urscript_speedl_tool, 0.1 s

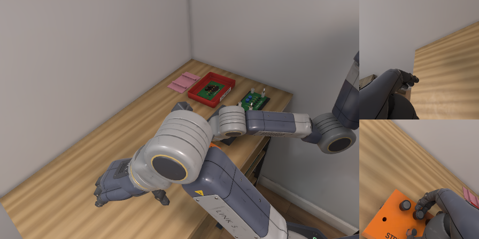R 4 633 465, 0 100 0, -76 0 65, 48, tips 15 16 124, 24 79 125, 6 79 125, -10 40 62, -21 39 56. L -123 420 211, 0 100 0, 96 0 -27, 96, tips 15 12 123, 21 -106 124, 4 -106 125, -13 -107 122, -28 -104 102. Base. Camera 697, -6 71 70, 100 9 0

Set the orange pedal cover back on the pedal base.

speedl(in_tool([0.000, 0.000, 0.000, 0.00, 0.00, 0.00]), a=5) # right
rq_move(166) # right
set_thumb([0.000, 0.000, 0.000]) # right
set_index([0.000, 0.000, 0.000]) # right
set_middle([0.000, 0.000, 0.000]) # right
set_ring([0.001, -0.001, -0.018]) # right
set_little([0.000, 0.000, 0.000]) # right
speedl(in_tool([0.000, 0.000, 0.000, 0.00, 0.00, 0.00]), a=5) # left
rq_move(0) # left
set_thumb([0.000, 0.000, 0.000]) # left
set_index([0.000, 0.000, 0.000]) # left
set_middle([0.000, 0.000, 0.000]) # left
set_ring([0.000, 0.000, 0.000]) # left
set_little([0.000, 0.000, 0.000]) # left
set_base([0.000, 0.000, 0.00])
